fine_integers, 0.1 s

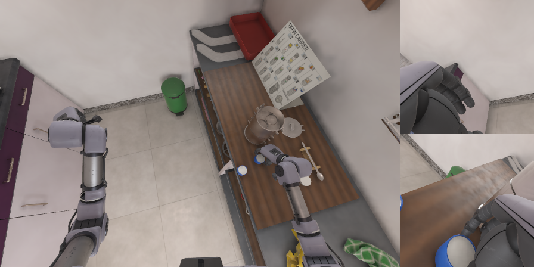R 382 -333 48, 0 0 -100, 89 46 0, 30, tips 15 14 124, 23 73 125, 5 44 73, -11 40 65, -27 37 58. L 499 460 295, 18 18 -97, -71 -66 -25, 32, tips 16 -23 125, 23 -71 125, 5 -70 125, -13 -71 122, -33 -72 109. Base. Camera 216 -2 856, 36 -1 -93, -3 -100 0
38192,-33265,4822,16318,26821,20,2976,1469,1364,12443,2284,7327,12548,500,4355,7281,-1133,4012,6496,-2704,3748,5831,49948,45989,29484,-26558,11633,-1414,3243,1551,-2292,12455,2260,-7064,12533,500,-7006,12523,-1289,-7070,12193,-3322,-7160,10906,0,0,0

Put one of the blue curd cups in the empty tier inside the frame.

38192,-33265,7322,16317,26819,16,1414,1569,2264,12343,2284,6627,12448,500,4355,6981,-1133,4012,6196,-2701,3745,5638,49951,45977,29485,-26559,11634,-1416,3266,1545,-2309,12454,2252,-7121,12541,500,-7012,12520,-1295,-7017,12207,-3291,-7188,10905,-6,13,-2
